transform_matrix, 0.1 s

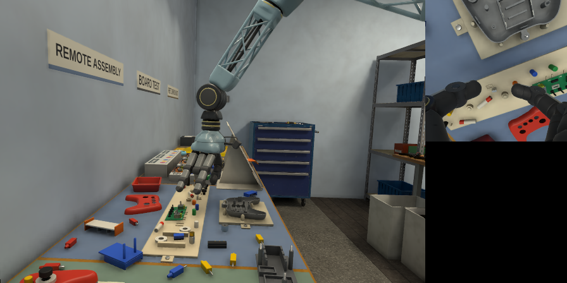R 556 -502 863, 3 3 -100, 67 74 4, 46, tips 0 -35 160, 30 124 157, 0 34 161, -30 121 160. Camera 775 347 1103, -26 -96 -11, -97 26 3
matrix: -0.744 0.667 0.026 0.556 0.668 0.744 0.027 -0.502 -0.001 0.037 -0.999 0.863; gripper: 0.046; thumb: 0.000 -0.035 0.160; index: 0.030 0.124 0.157; middle: 0.000 0.034 0.161; ring: -0.030 0.121 0.160

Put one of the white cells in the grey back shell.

matrix: -0.888 0.460 0.017 0.568 0.460 0.887 0.041 -0.518 0.004 0.044 -0.999 0.862; gripper: 0.049; thumb: 0.000 -0.038 0.160; index: 0.030 0.125 0.157; middle: 0.000 0.032 0.160; ring: -0.030 0.125 0.157
